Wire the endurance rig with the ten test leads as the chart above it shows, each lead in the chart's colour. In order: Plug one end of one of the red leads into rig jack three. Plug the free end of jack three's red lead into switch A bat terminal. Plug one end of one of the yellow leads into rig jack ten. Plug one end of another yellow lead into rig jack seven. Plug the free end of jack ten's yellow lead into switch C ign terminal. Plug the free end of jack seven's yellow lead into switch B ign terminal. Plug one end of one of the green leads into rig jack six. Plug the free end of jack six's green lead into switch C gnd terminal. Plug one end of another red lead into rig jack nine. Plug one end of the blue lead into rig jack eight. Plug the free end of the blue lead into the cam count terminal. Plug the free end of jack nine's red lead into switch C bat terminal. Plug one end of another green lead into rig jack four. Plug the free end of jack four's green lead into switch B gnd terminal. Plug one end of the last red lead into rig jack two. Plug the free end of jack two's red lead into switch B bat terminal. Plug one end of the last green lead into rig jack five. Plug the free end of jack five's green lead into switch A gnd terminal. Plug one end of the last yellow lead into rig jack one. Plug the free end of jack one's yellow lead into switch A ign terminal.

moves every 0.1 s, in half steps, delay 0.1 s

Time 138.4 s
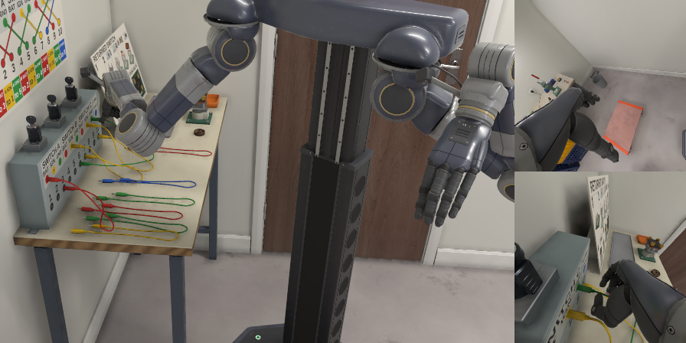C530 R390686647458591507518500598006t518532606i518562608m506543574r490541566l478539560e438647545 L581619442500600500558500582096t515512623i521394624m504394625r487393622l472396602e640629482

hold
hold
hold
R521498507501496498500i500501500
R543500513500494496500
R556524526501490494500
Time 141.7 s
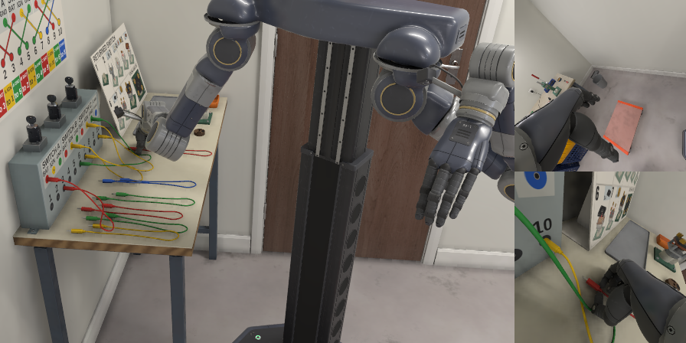C530 R409722660476597497486500599002t518535607i518559608m506543574r490541566l478539560e451659564 L582620442500600500558500582096t515512623i521394624m504394625r487393622l472396602e640629482

Ri501495500
Rt500498500i501495500
Rt499496500i500497500
Rt500501499i500498499r500500499
Rt500505498i501496497m500500497r500500497l501500498
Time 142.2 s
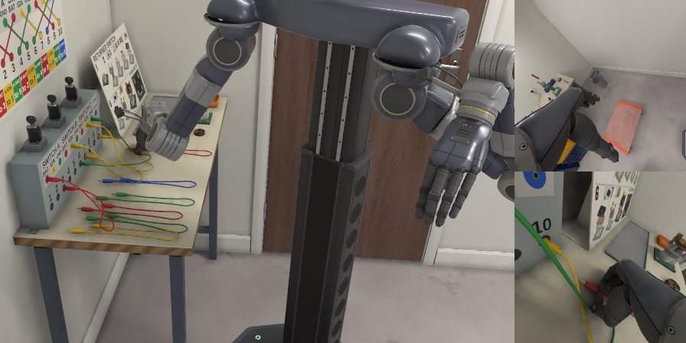C530 R409722660476597497486500599000t518534606i519554608m506543574r490541566l478539560e451659564 L581619443500600500558500582096t515512623i521394624m504394625r487393622l472396602e640629482

Rt500507498i501495497
Rt500506498m500500497r500500497l501500497
Rm500500497r500500497
Ri501495498m500500497r500500497l501500497
Rm500500497r500500497
